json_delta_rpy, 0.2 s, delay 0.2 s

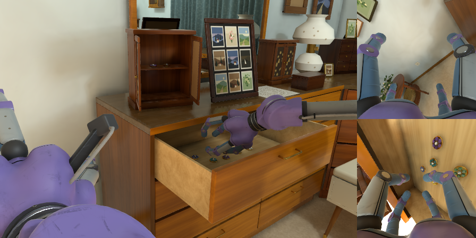R 547 -397 98, 77 -25 -59, 0 92 -40, 56, tips 0 -38 179, 38 0 179, 0 38 178, -38 0 178. L 626 312 301, 89 -43 -18, -45 -89 -8, 195, tips 0 110 179, 110 0 179, 0 -110 179, -110 0 179. Camera 296 517 499, 37 -87 -32, -92 -40 3

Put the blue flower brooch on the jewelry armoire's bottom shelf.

{"right": {"position": {"x": 3.2, "y": 0.3, "z": -5.0}, "rotation": {"roll": -2.6, "pitch": 3.3, "yaw": -0.8}}}
